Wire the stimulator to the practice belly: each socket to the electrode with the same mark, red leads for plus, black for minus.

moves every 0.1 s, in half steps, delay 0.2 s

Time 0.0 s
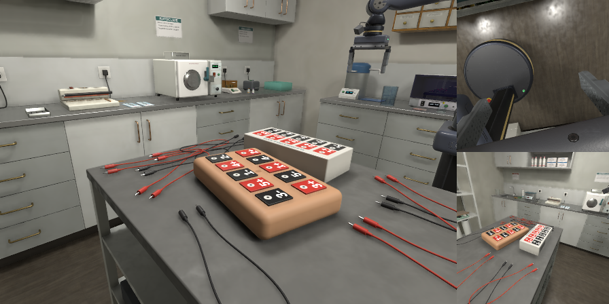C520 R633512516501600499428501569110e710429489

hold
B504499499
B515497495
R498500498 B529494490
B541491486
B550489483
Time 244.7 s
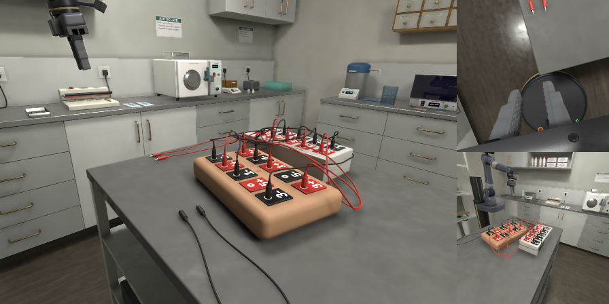C520 R400511438511599510566500425027e333427378

B510464499
B513453499
B514448499
B514448500
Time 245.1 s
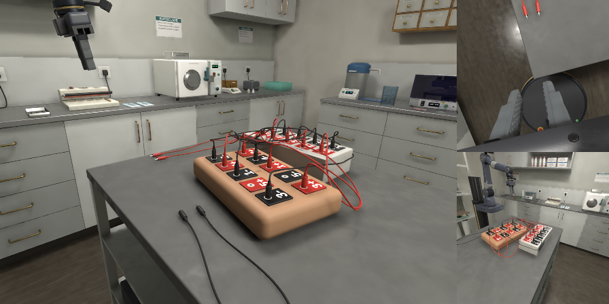C520 R412510430511599510566500425027e346427370

B513454500
B510465499
B506479499
B502492500
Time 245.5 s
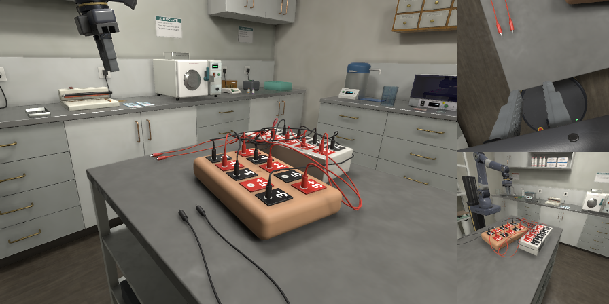C520 R429511419511599510566500425027e363427359

hold
hold
hold
hold
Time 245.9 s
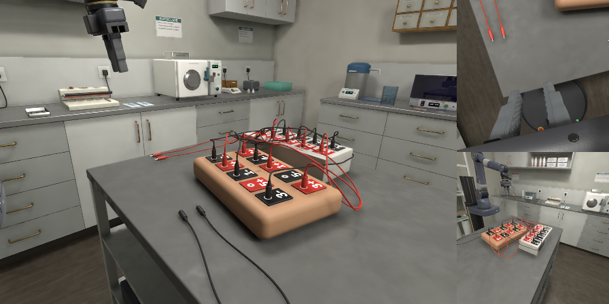C520 R432511418511599510566500425027e365427357

B502501499
B510506495
B521511489
B525513486
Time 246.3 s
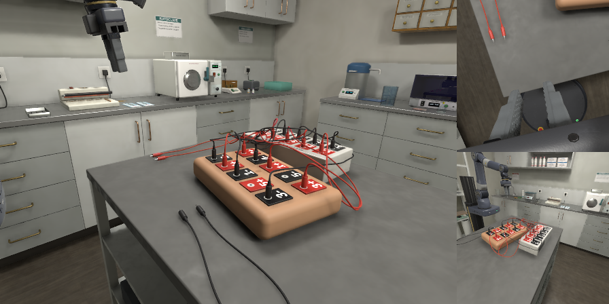C520 R433510418511599510566500425027e366427359

B520511489
hold
hold
hold
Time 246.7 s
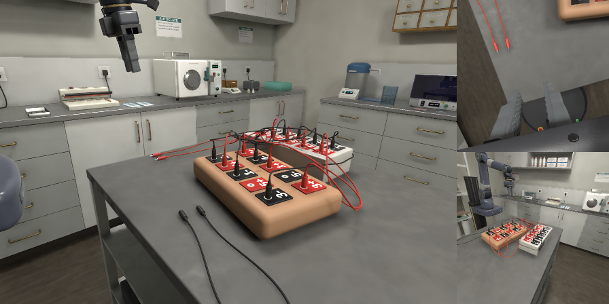C520 R439511426511599509563500423027e369427367

hold
hold
hold
hold
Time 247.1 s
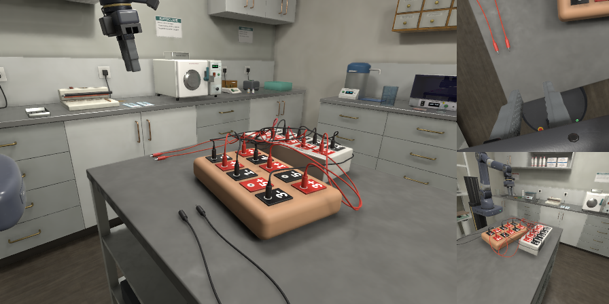C520 R438511424512599510563500423027e369427367

R509498485503514508506
R519498468508526519500
R531500451510530521500
R540498439510532521500
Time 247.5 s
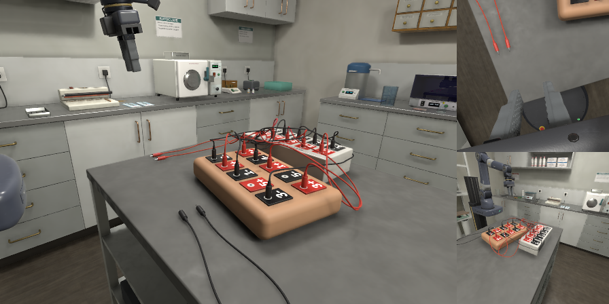C520 R439510422508599511558504418032e371427367

R542498435508532521500
R542500433508530521500
R540500435508530521500
R542498435508532521500
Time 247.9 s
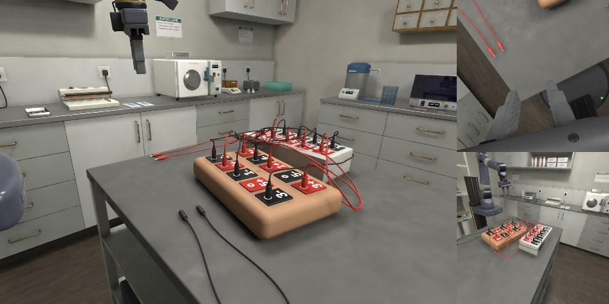C520 R449510408494598519532520407033e377428367

R542498435508530521500
R542498433508530521500
R542498435508532521500
R542498437508532519500
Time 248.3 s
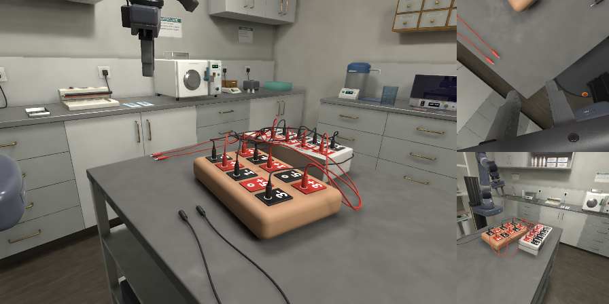C520 R457510395484595527509529405033e388430365

R542500435510530519500
R542500435510530521500
R542506437508530521500
R542514439508530521500
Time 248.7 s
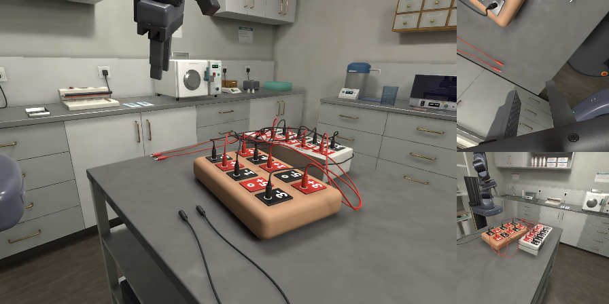C520 R468510380477589540478535409033e400434360

R537526443508530521500
R535540449508532521500
R528554460508532519500
R521564472510530519500
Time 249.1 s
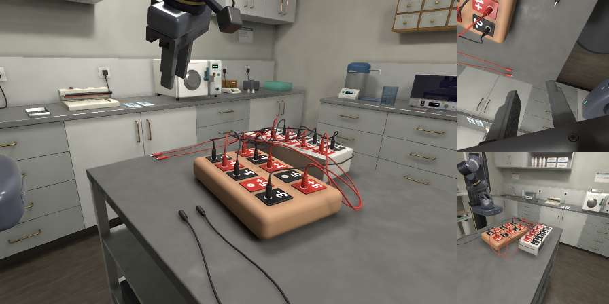C520 R476514368474583550455535418033e412441352

R514572483510530521500
R509576491508532521500
R504576498508532521500
R502576500508532521500
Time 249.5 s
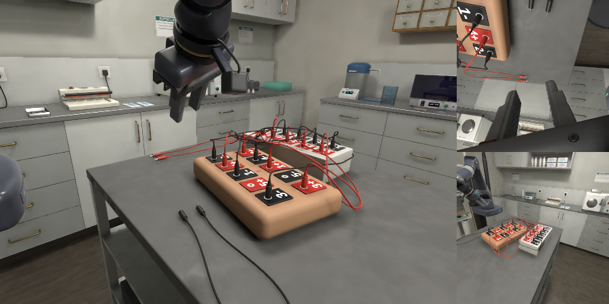C520 R480529363474574562432531434033e422449346

R500576502508530519500
R500576502508530519500
R502576500510532521500
R502578500510532521500
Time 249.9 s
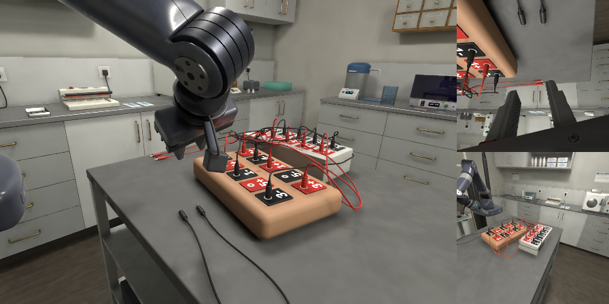C520 R481546363479566572414523454033e428457340

R502578500508530519500
R502574500508530519500
R502560500508530521500
R500544500508530519500
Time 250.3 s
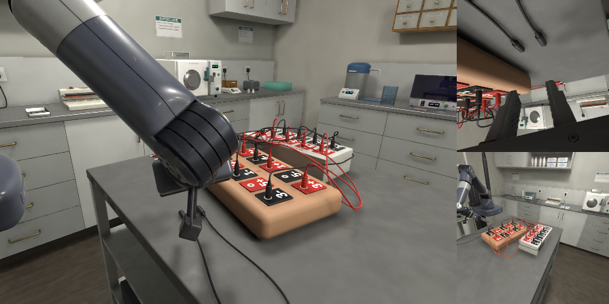C520 R481563363487558581403511477033e435468335

R500524500505518510500
R500506500502506504500
hold
R498498500
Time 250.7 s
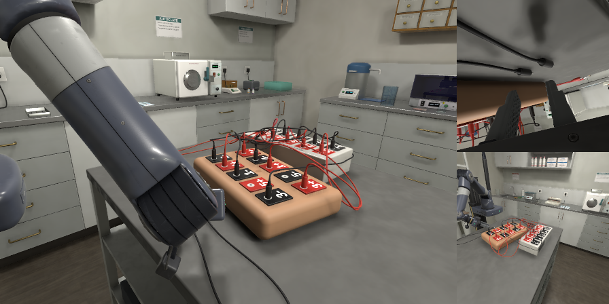C520 R482571363495553585400500495033e437473332

hold
hold
R498498502
R496498502
hold
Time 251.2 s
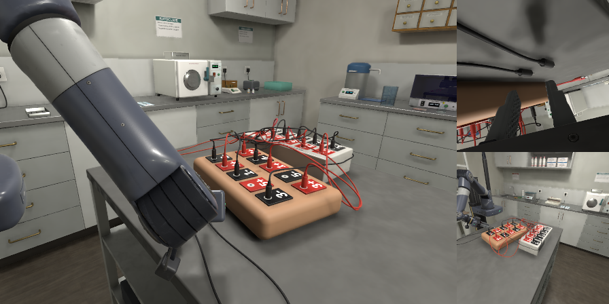C520 R482571363495553585400500495033e437472332

R498498502
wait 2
R504504526
R508510549500502500500
R508516551
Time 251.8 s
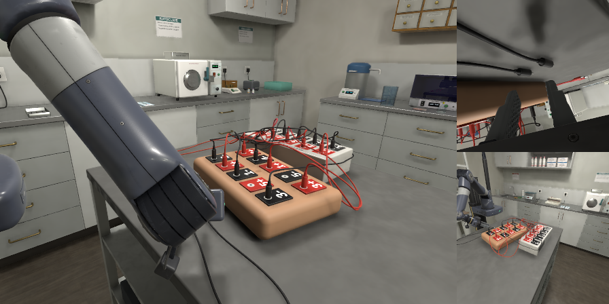C520 R482571363495553585400500495033e437472333

R507520539500502498500
R504526526
R503528516
R501524508
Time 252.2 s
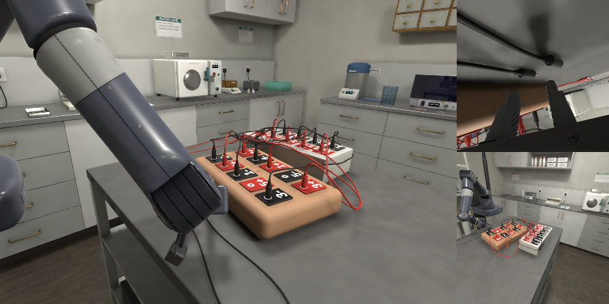C520 R484575373497553585400500496033e440475338

R500516502
R498508500
hold
R498502500500500500466
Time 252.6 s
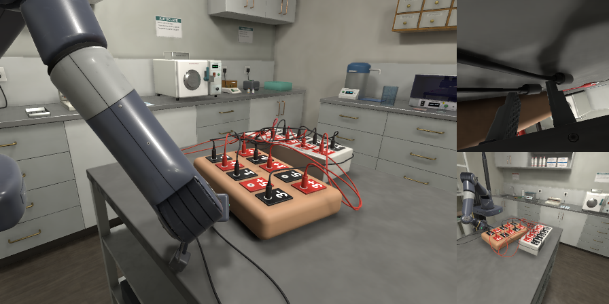C520 R484580375497553585400500496033e442478338

hold
R502502500498502500500
hold
hold
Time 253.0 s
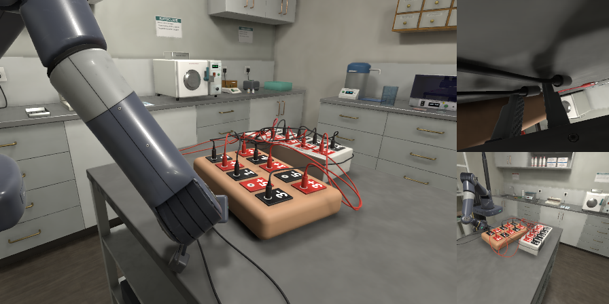C520 R483580375496552585400500496016e442478338

R500500500
hold
hold
R500480500
R500458500496500498500
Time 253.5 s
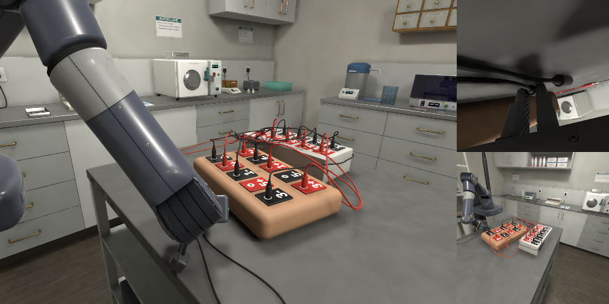C520 R484580375497553585400500496010e442477338

R498434502484498497500
R496420504470496495500
R496412504464496495500
R498412504462496495500
